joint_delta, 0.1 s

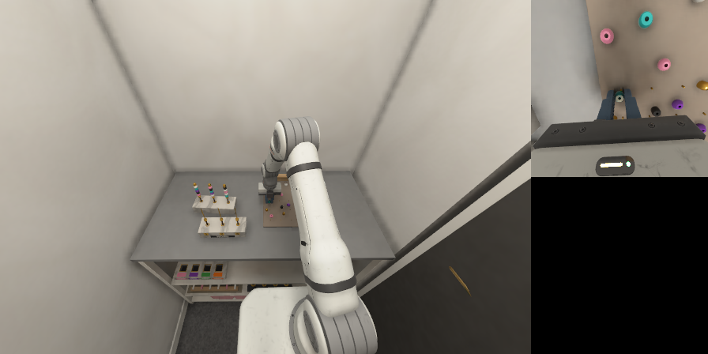R joints -11 48 99 0 32 11, 604 111 871, 1 0 -100, 0 -100 0, 17. Torso joints 581. Base. Camera 6 148 1617, 72 -2 -69, -3 -100 0

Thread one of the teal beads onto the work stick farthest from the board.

R500500500500500500497 B500500500
